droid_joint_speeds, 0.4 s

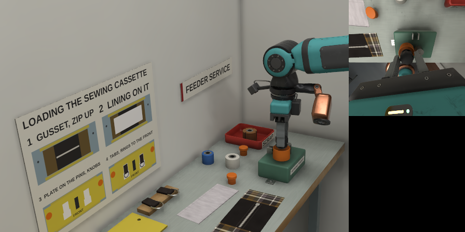R joints -8 -8 109 0 79 165, 570 68 112, 0 0 -100, 39 -92 0, 39. Camera -63 1067 661, 67 -64 -37, -71 -70 -7

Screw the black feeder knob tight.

[0.00, 0.00, 0.00, -0.01, -0.01, -1.75, 0.62]
